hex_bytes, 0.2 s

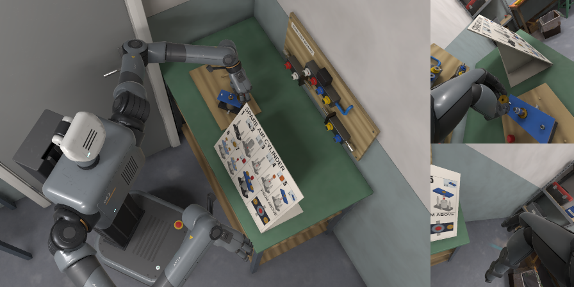R 3 1449 290, 0 100 0, 91 0 -41, 96, tips 17 -13 122, 29 106 124, 6 107 125, -18 107 121. L 40 1618 929, 1 100 0, -58 0 82, 17, tips 17 -32 123, 25 -65 124, 6 -65 124, -14 -43 56. Camera 1745, -3 91 40, 100 4 0

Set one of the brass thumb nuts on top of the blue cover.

7FF80080080080080000080080080080080080080080080080080080080280B85F800800800FB3800800800800800800800800800800800800
